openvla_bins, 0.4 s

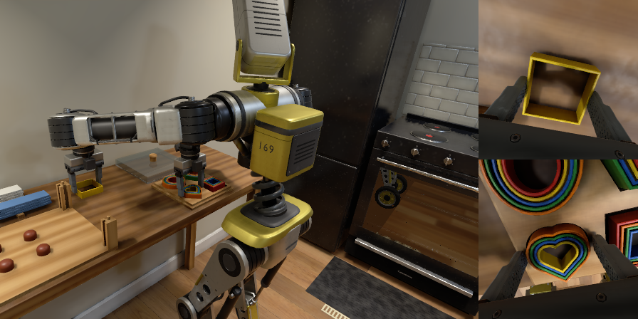R -172 103 1126, -2 94 34, 62 -25 74, 85. L -529 90 1097, -10 92 39, 63 -24 74, 75. Base. Camera 588, 10 -91 -39

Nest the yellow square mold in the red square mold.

118 90 128 130 132 132 198 129 124 127 128 128 128 164 128 128 128
